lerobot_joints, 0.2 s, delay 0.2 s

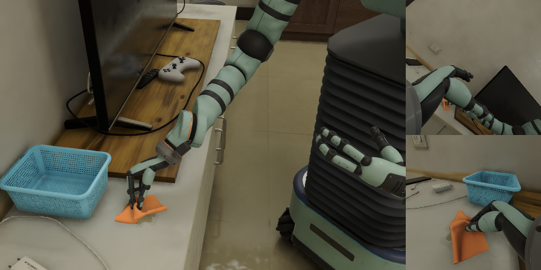R joints 36 23 -16 70 -11 -30 114, 653 -232 3, 47 47 -75, 72 -70 1, 0, tips 13 37 105, 13 48 107, 5 39 52. L joints 33 59 -44 109 -2 45 109, 445 91 280, -32 -93 17, -94 29 -16, 81, tips 13 10 103, 18 -89 104, 3 -89 105. Torso joints 25. Camera 928 347 614, -51 -65 -56, -79 61 1
{"right_j1.pos": 36.4, "right_j2.pos": 22.6, "right_j3.pos": -16.4, "right_j4.pos": 69.7, "right_j5.pos": -10.6, "right_j6.pos": -29.6, "right_j7.pos": 113.7, "right_grip.pos": 0, "right_thumb_x.pos": 13.4, "right_thumb_y.pos": 37.2, "right_thumb_z.pos": 105.3, "right_index_x.pos": 13.2, "right_index_y.pos": 48.2, "right_index_z.pos": 106.5, "right_middle_x.pos": 5.2, "right_middle_y.pos": 38.6, "right_middle_z.pos": 52.3, "left_j1.pos": 32.6, "left_j2.pos": 58.5, "left_j3.pos": -43.7, "left_j4.pos": 108.7, "left_j5.pos": -2.0, "left_j6.pos": 44.9, "left_j7.pos": 108.7, "left_grip.pos": 100, "left_thumb_x.pos": 12.7, "left_thumb_y.pos": 10.3, "left_thumb_z.pos": 103.3, "left_index_x.pos": 17.8, "left_index_y.pos": -89.0, "left_index_z.pos": 104.3, "left_middle_x.pos": 3.4, "left_middle_y.pos": -89.5, "left_middle_z.pos": 105.3, "t1.pos": 25.0}

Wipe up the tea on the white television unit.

{"right_j1.pos": 41.7, "right_j2.pos": 21.9, "right_j3.pos": -16.3, "right_j4.pos": 62.6, "right_j5.pos": -10.2, "right_j6.pos": -27.4, "right_j7.pos": 112.5, "right_grip.pos": 0, "right_thumb_x.pos": 15.5, "right_thumb_y.pos": 58.7, "right_thumb_z.pos": 96.1, "right_index_x.pos": 17.2, "right_index_y.pos": 27.1, "right_index_z.pos": 97.5, "right_middle_x.pos": 5.2, "right_middle_y.pos": 37.6, "right_middle_z.pos": 52.3, "left_j1.pos": 32.6, "left_j2.pos": 58.5, "left_j3.pos": -43.7, "left_j4.pos": 108.7, "left_j5.pos": -2.0, "left_j6.pos": 44.9, "left_j7.pos": 108.7, "left_grip.pos": 100, "left_thumb_x.pos": 12.7, "left_thumb_y.pos": 10.2, "left_thumb_z.pos": 103.3, "left_index_x.pos": 17.8, "left_index_y.pos": -89.0, "left_index_z.pos": 104.3, "left_middle_x.pos": 3.4, "left_middle_y.pos": -89.4, "left_middle_z.pos": 105.3, "t1.pos": 24.8}
